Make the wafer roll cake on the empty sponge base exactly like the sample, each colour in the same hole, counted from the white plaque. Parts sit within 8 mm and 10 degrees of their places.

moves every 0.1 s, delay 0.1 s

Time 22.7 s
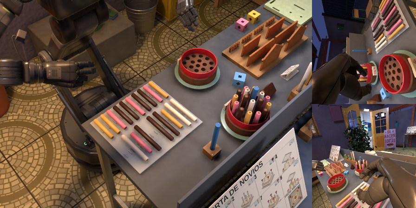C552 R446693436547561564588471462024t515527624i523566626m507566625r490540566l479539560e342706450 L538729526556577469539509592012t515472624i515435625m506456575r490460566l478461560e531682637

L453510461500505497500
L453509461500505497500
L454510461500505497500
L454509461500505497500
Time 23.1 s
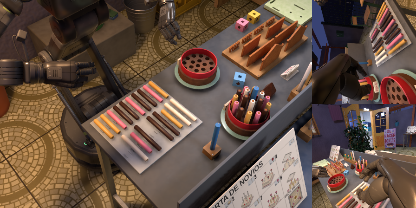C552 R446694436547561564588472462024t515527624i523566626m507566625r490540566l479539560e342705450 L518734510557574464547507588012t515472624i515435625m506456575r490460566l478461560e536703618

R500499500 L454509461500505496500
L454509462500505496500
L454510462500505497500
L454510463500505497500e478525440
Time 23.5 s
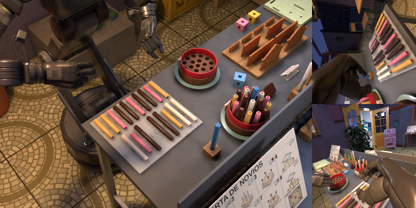C552 R446694436547561564588472462024t515527624i523566626m507566625r490540566l479539560e342705450 L500737494558571460553504585012t515472624i515435625m506456575r490460566l478461560e532722593

L454510462500505497500
L454509463500505497500
L454509462500505497500
L454509463500505497500e470507451
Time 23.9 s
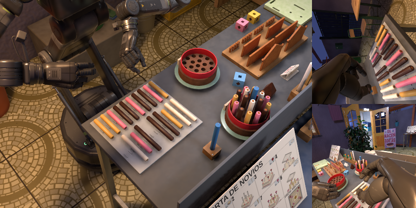C552 R446694436547561564588472462024t515527624i523566626m507566625r490540566l479539560e342705449 L484741481559569458557502582012t515472624i515435625m506456575r490460566l478461560e522730571

L455509463500505497500e472500452
L455510463500505497500e470498455
L456512464500505498500
L458514466500505498500
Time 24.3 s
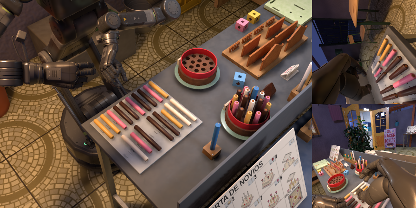C552 R446694436547561564588472462024t515527624i523566626m507566625r490540566l479539560e342705449 L464745465559566454563498578012t515472624i515435625m506456575r490460566l478461560e510732553

L461517469500505498500e473494467
L464521471499505498500e477490469
L470525475499504498500e478493477
L476530480500503499500
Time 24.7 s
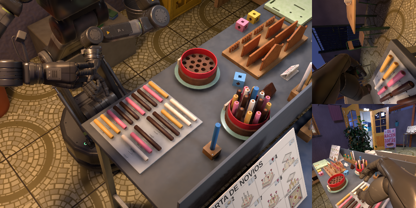C552 R446694436547561564588472462024t515527624i523566626m507566625r490540566l479539560e342705449 L448752452559564450567495574012t515472624i515435625m506456575r490460566l478461560e499730540

L482534486e475510498
L489537492500501500500e479514505
L495535497
L499530500
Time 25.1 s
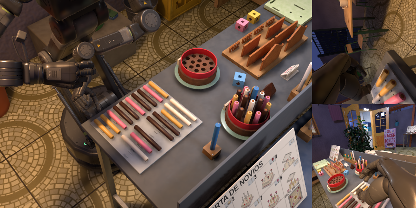C552 R446694436547561564588472462024t515527624i523566626m507566625r490540566l479539560e342705449 L441764445559563449569494572012t515472624i515435625m506456575r490460566l478461560e490732537

L501519501
L501510501
hold
hold
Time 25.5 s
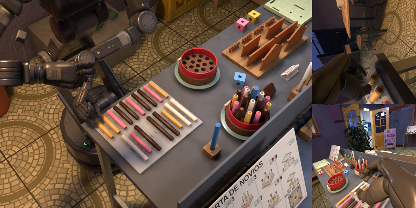C552 R446694436547561564588472462024t515527624i523566626m507566625r490540566l479539560e342705449 L440773445559563449569494572012t515472624i515435625m506456575r490460566l478461560e487735539

hold
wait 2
R502499502 L501498501
R503499502 L501497502
hold
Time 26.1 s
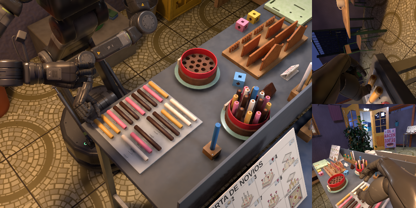C552 R446694436547561564588472462024t515527624i523566626m507566625r490540566l479539560e342705449 L440773445558563449569495572012t515472624i515435625m506456575r490460566l478461560e487735539

hold
hold
L500503499500499500500
L499506497500498500500
L499510498
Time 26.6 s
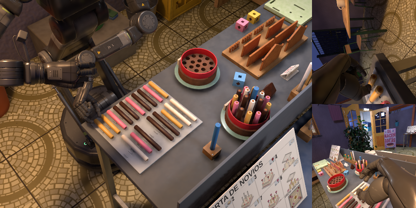C552 R447694436547561564588472462024t515527624i523566626m507566625r490540566l479539560e343705449 L440773445559563449569494572012t515472624i515435625m506456575r490460566l478461560e487735539

L499510499
L500508501
R501499502 L501503501
hold
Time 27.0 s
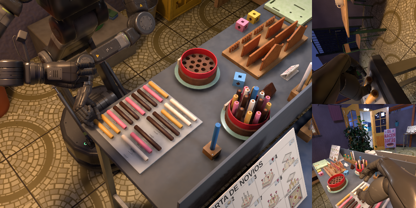C552 R446694436547561564588472462024t515527624i523566626m507566625r490540566l479539560e343705449 L440777444559563450568494573012t515472624i515435625m506456575r490460566l478461560e485736539

hold
hold
Lt500495500i500504500
hold
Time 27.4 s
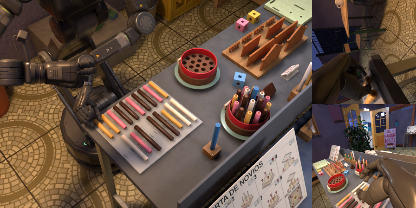C552 R446694436547561564588472462024t515527624i523566626m507566625r490540566l479539560e343705449 L440777444559563450568494573012t515472624i515435625m506456575r490460566l478461560e485736540

L501500501i500504500
Lt500496500i500504500
Lt500501500i500501500
Lt501496499i501504499m500500499l501500499
Lt501492497i501508497m500500497r500500497l501500498
Lt502488496i502510496l501500497
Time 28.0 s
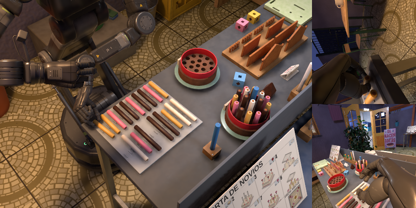C552 R446694436547561564588472462024t515527624i523566626m507566625r490540566l479539560e343705449 L440777444559563450568495573006t514468624i516439625m506456574r490460566l478461560e485736540

Lm500500497r500500497
L500498501i501510497m500500497r500500497l501500497
L500490501t501491498m500500497r500500497
L501482501500500501500m500500497l500500498
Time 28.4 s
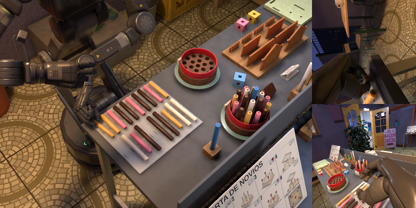C552 R447694436547561564588472462024t515527624i523566626m507566625r490540566l479539560e343705449 L440777444559563450568494573003t515466623i516440624m506456571r490460563l479461557e485736540

L509477504500497504500m500500497r500500497l500500498
L517477508500495507500
L528477514500491512500t501490497i501508497m500500497r500499497l500499498e525499512
L537475518499489517500e537493514
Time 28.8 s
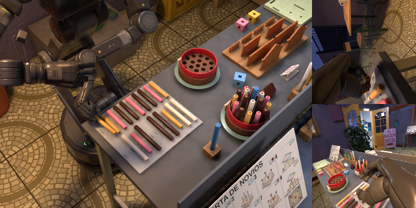C552 R446694436547561564588472462024t515527624i523566626m507566625r490540566l479539560e343705449 L443770445558566452566497575002t515466624i516441625m507456567r490460559l479460554e489736540

R501499501 L546473522500486521500m500500497l500499498e542493521
L551472524500484523500e540496528
L554472526500483524500m500499498r500499499l500499499
L555472527500483525500
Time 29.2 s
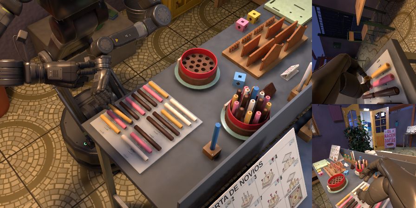C552 R447694436547561564588472462024t515527624i523566626m507566625r490540566l479539560e343705449 L456762452549577459554510584002t515466624i516441624m507456564r490459557l478459552e504734549

L555473527500483525500e524504541
L555474527500482525500r499499499
L555475527500482525500
L557475528500482525500
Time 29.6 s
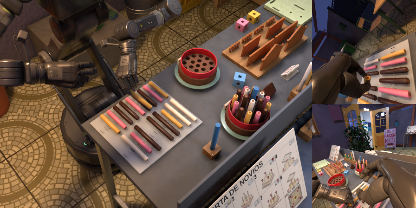C552 R447694436547561564588472462024t515527624i523566626m507566625r490540566l479539560e343706449 L478751463526592469524525594003t515466624i516441624m507455563r490458556l478459551e514735564

L557477528500483526500
L556478528500483526500
L557478528500483526500
L557479529501483525500
